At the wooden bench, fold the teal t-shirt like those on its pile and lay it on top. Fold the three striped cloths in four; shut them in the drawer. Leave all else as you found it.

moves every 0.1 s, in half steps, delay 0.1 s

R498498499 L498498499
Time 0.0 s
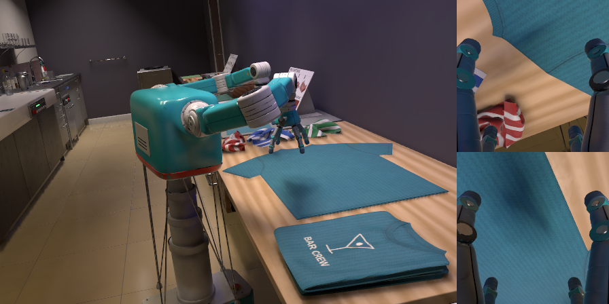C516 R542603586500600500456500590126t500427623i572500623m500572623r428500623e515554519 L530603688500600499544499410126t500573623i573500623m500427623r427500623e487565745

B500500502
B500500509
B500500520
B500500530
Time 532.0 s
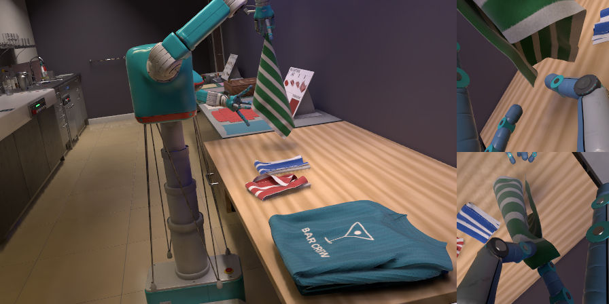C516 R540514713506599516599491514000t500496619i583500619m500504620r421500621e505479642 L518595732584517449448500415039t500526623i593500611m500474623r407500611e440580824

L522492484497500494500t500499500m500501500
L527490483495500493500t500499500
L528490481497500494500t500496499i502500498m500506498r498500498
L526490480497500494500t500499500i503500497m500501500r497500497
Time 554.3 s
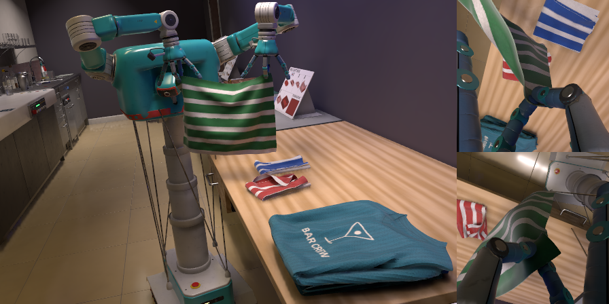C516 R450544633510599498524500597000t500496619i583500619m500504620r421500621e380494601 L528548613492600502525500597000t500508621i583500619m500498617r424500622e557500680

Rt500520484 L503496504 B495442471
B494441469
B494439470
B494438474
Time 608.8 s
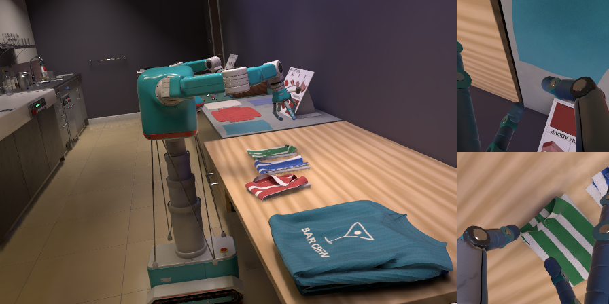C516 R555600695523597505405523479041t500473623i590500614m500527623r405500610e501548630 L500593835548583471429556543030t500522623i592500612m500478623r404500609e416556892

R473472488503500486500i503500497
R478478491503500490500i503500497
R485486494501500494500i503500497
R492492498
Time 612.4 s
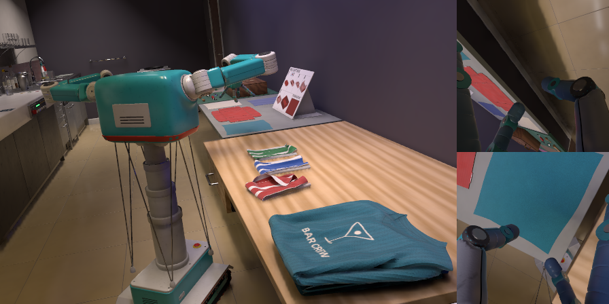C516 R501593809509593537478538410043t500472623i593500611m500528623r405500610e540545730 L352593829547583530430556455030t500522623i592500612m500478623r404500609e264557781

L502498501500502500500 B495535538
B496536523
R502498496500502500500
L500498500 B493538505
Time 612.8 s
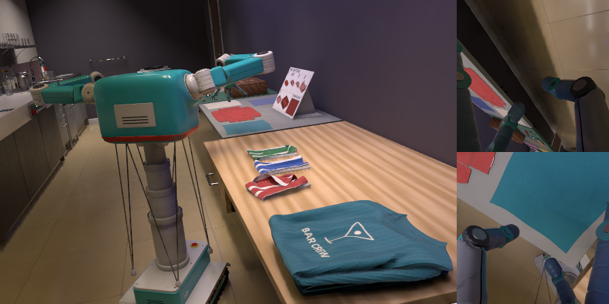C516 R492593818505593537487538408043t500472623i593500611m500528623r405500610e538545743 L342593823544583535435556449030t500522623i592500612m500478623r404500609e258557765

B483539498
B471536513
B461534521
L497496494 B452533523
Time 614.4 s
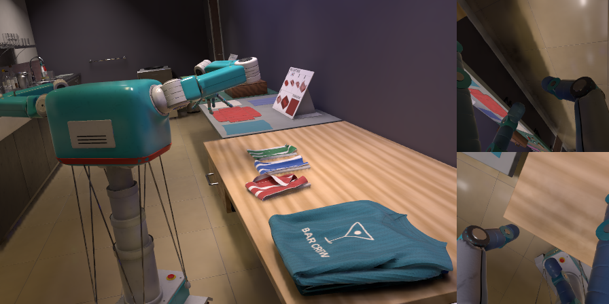C516 R471593741507593537484538409043t500472623i593500611m500528623r405500610e515545666 L321593752545583533433556451030t500522623i592500612m500478623r404500609e236557697

B490523523
B494522517
B495523498
R501496494 L502496496 B494523483
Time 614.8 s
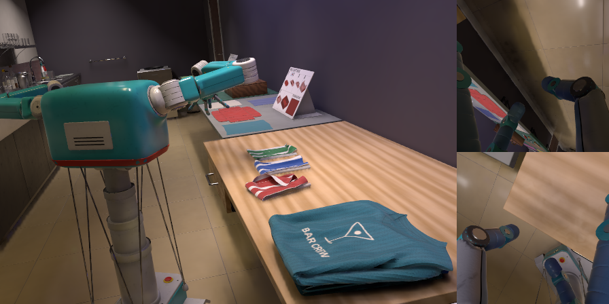C516 R467593740506593537486537408043t500472623i593500611m500528623r405500610e513545665 L317593747544583534434556449030t500522623i592500612m500478623r404500609e233557689

B493523471
B491521466
R502498501 B490520460
L501498498 B490519457
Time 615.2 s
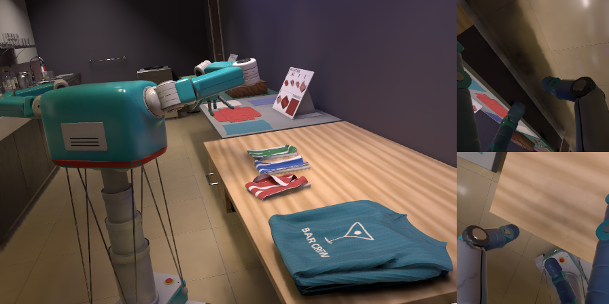C516 R473593731508593537479538410043t500472623i593500611m500528623r405500610e513545650 L324593749546583531431556454030t500522623i592500612m500478623r404500609e237556701

L501498498 B490517453
B489516446
R501498498 B488514439
B489512438
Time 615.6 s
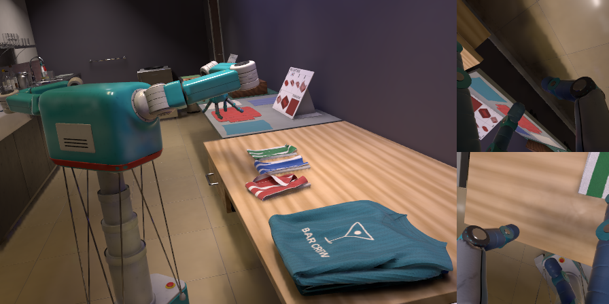C516 R485593709514593535464538415043t500472623i593500611m500528623r405500610e510545621 L341593753551583523424556467030t500522623i592500612m500478623r404500609e247556721

B489509436
L502498501 B489508428
R501500498 B489506423
R499498497 B490504423
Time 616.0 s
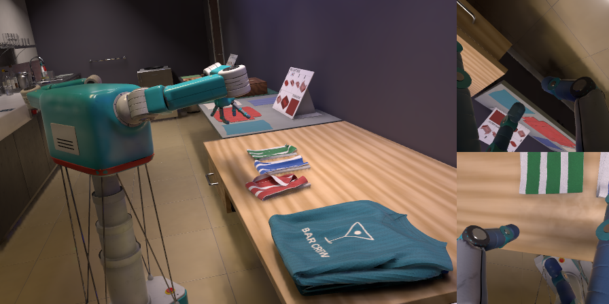C516 R494593675522593530444538426043t500472623i593500611m500528623r405500610e499545588 L365593753555583510418556486030t500522623i592500612m500478623r404500609e264556742

B491501422
B491500419
B492498419
B492495424
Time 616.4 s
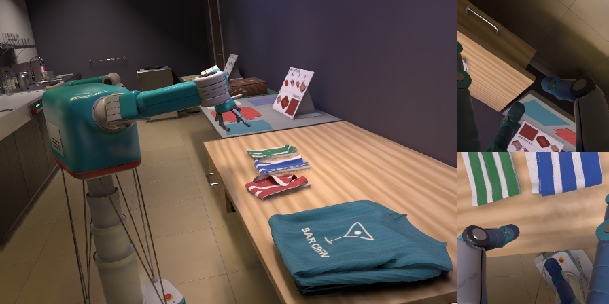C516 R495593643529593524429538440043t500472623i593500611m500528623r405500610e480545557 L387593748556583497417556505030t500522623i592500612m500478623r404500609e286556761

R502498501 B492494426
B493492429
B494490434
B495489440
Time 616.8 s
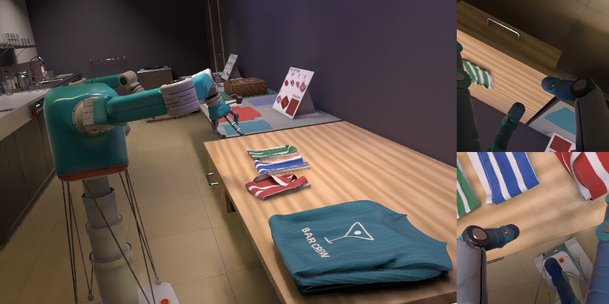C516 R492593619533593519420538454043t500472623i593500611m500528623r405500610e459545534 L404593741554583487419556520030t500522623i592500612m500478623r404500609e310556772

B495487447
B495486456
R499498502 B496484465
B496483474
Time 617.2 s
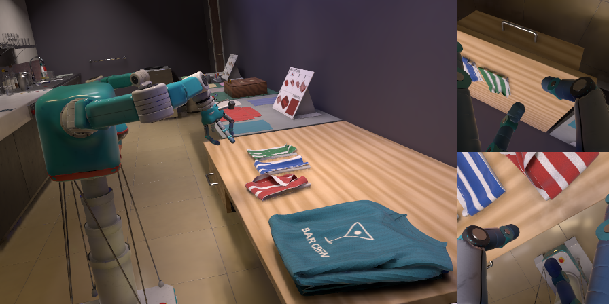C516 R487593599535593514414538466043t500472623i593500611m500528623r405500610e443545522 L418593733552583479423556531030t500522623i592500612m500478623r404500609e328556778

L500498500 B497482485
hold
R497496501
hold
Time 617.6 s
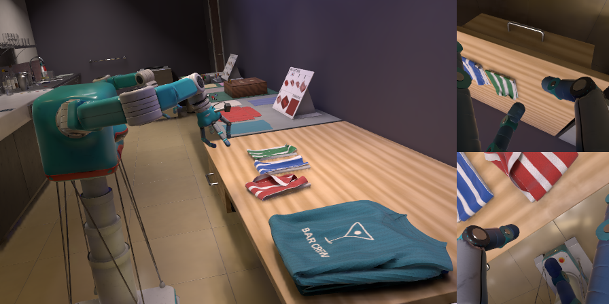C516 R485593592536593512412537472043t500472623i593500611m500528623r405500610e437545518 L424593730550583476425556536030t500522623i592500612m500478623r404500609e335556780

L497498501
hold
hold
hold
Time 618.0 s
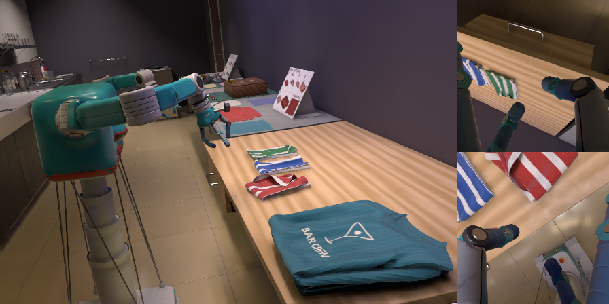C516 R484593592536593512412538472043t500472623i593500611m500528623r405500610e437545518 L423593730550583476425556536030t500522623i592500612m500478623r404500609e334556779

B500500500
L499498502
L502502505503500499500
L505508512505502496500
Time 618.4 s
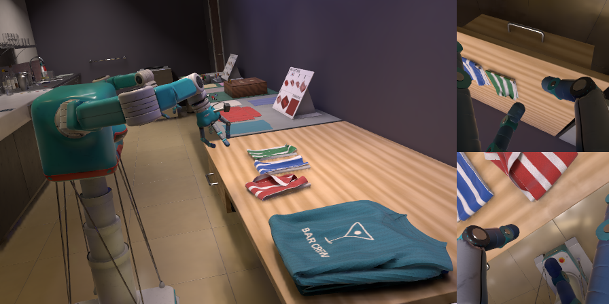C516 R484593592536593512412538472043t500472623i593500611m500528623r405500610e437545518 L423593730550583476425556536030t500522623i592500612m500478623r404500609e335556780

L509512518508504493500e496518500
L512518524511504492500e497524501
Re500500500 L515524531516504491500e496526500
L514532537519506490500e492530498
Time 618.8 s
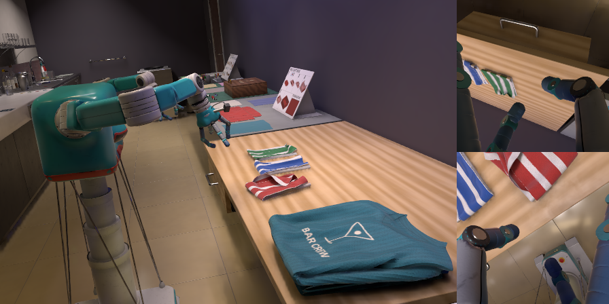C516 R484593592536593512412538472043t500472623i593500611m500528623r405500610e437545518 L425596734553582480428556541030t500522623i592500612m500478623r404500609e334560780

L514538541522506489500e488538498
L515544544526508489500e490538497
L514550546531510489500e492546494
L513556548534512491500e490550493
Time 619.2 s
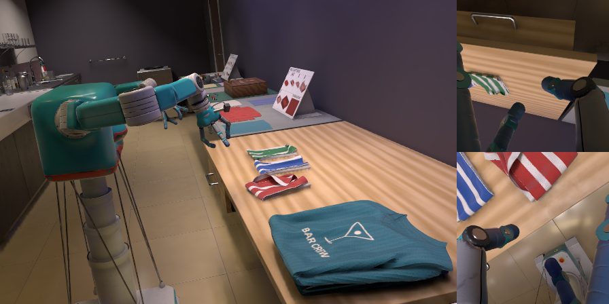C516 R484593592536593512412538472043t500472623i593500611m500528623r405500610e437545518 L428605743558581491435553554030t500522623i592500612m500478623r404500609e332567779

L510562546536514492500e489552490
L507568542540516494500e489556487
L503572538543518496500e489560483
L501574532548522496500e491560479
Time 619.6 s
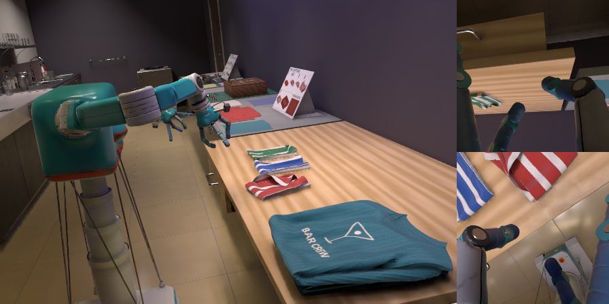C516 R484593592536593512412537472043t500472623i593500611m500528623r405500610e437545518 L431619753562578505445539574030t500522623i592500612m500478623r404500609e330578777

L498576521550524499500e489560478
L496576512551526502500e492562473
L496574500551528502500e492564469
L492572489553532503500e491562466
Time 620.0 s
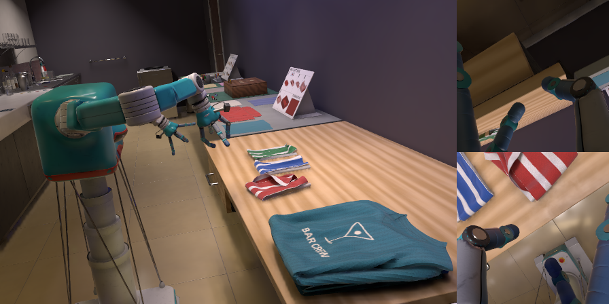C516 R484593592536593512412538472043t500472623i593500611m500528623r405500610e437545518 L431634758565574520458513590030t500522623i592500612m500478623r404500609e328591772

L492568476554534504500e492560464
L494562465554536504500e494558460
L496554452554536506500e496556457
L494548443554536506500e497552455
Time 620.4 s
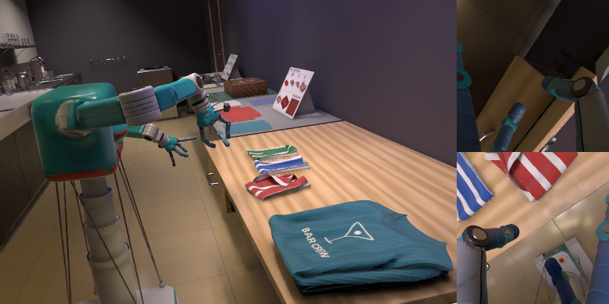C516 R484593592536593512412538472043t500472623i593500611m500528623r405500610e437545518 L429652754569565532486469594030t500522623i592500612m500478623r404500609e327604764

L495540432553538503500e497548455
L497532424551538502500e497546455
L498522418548538498500e498542456
L497514415547536497500e497536458
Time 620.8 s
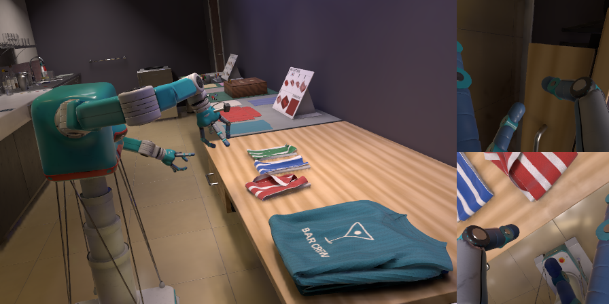C516 R484593592536593512412538472043t500472623i593500611m500528623r405500610e437545518 L429660741575556534510438578030t500522623i592500612m500478623r404500609e326615754

L497508412545534497500e499534459
L498502413541532495500e501530460
L496496417538530493500e499526463
L494492422533526493500e500522466
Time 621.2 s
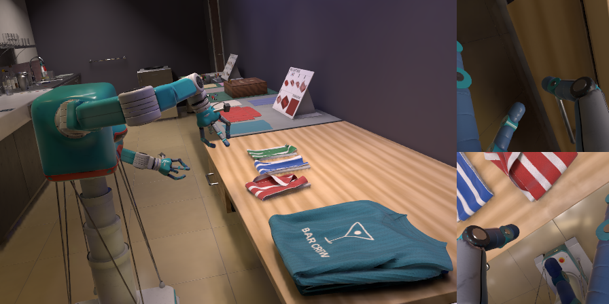C516 R484593592536593512412538472043t500472623i593500611m500528623r405500610e437545518 L429663720586542529527414543030t500522623i592500612m500478623r404500609e326623745

L494490426529522493500e500518470
L495486436526520493500e501514473
L497486446522516493500e500512478
L494490456517514493500e500510482
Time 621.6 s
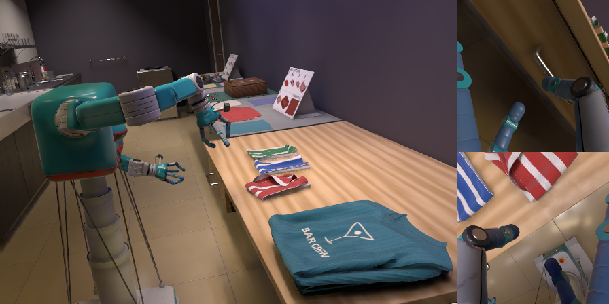C516 R484593592536593512412538472043t500472623i593500611m500528623r405500610e437545518 L428661704592532522528406517030t500522623i592500612m500478623r404500609e326627738

L497490467512510495500
L498492478506506497500
L498494490504502497500
hold
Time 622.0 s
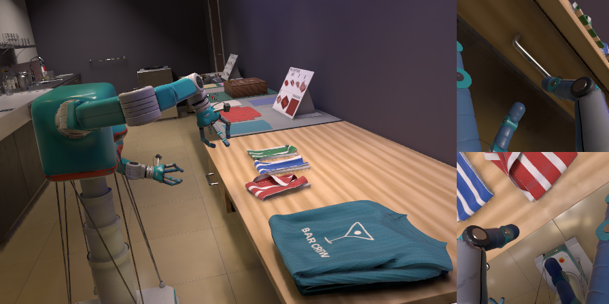C516 R484593592536593512412538472043t500472623i593500611m500528623r405500610e437545518 L428659696595526518526404505030t500522623i592500612m500478623r404500609e326629735

hold
hold
hold
L512502502
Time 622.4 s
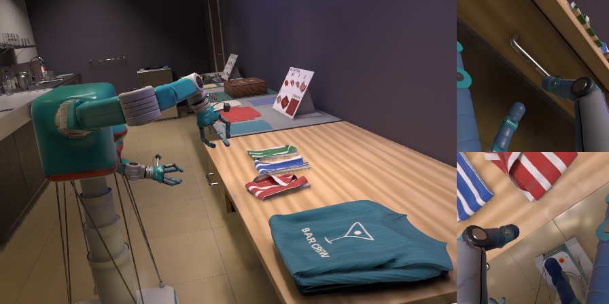C516 R484593592536593512412538472043t500472623i593500611m500528623r405500610e437545518 L428659695595526518525403505030t500522623i592500612m500478623r404500609e326629735

L525506504501500498500t500501500m500499500
L542512506500500496500
L553516507501500494500t500502500m500498500
L557516508501500494500
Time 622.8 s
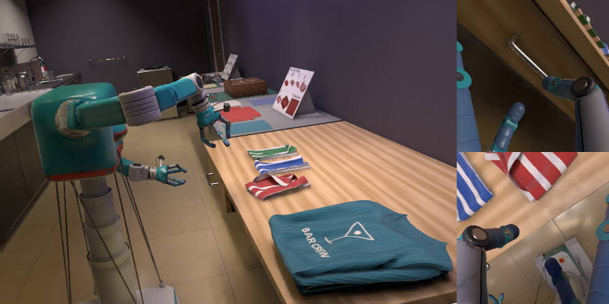C516 R484593592536593512412538472043t500472623i593500611m500528623r405500610e437545518 L433661696595524518524403505031t500522623i592500612m500478623r404500609e330630734

L556516509501500494500t500503500m500497500
L556518509501500494500t500502500
L554518508500500496500
L540512505502500496500
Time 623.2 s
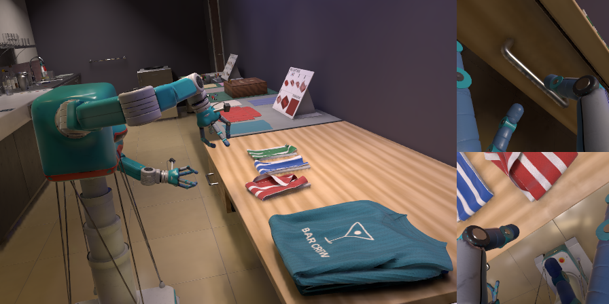C516 R484593592536593512412538472043t500472623i593500611m500528623r405500610e437545518 L446665698596519518519402504037t500525623i592500612m500475623r404500609e341633732

L523506503
L511500501
hold
hold
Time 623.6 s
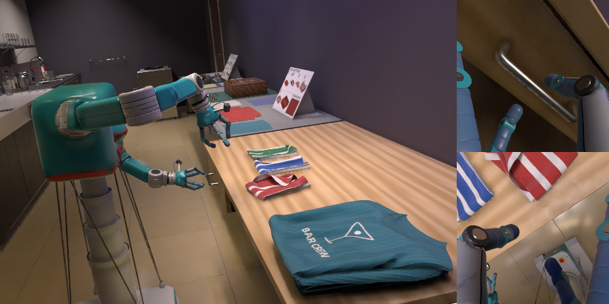C516 R484593592536593512412538472043t500472623i593500611m500528623r405500610e437545518 L452667699597518518517402503038t500525623i592500612m500475623r404500609e346634731

L498498499
L498498499498500499500
L500500500496500500500
L504500502494500499500
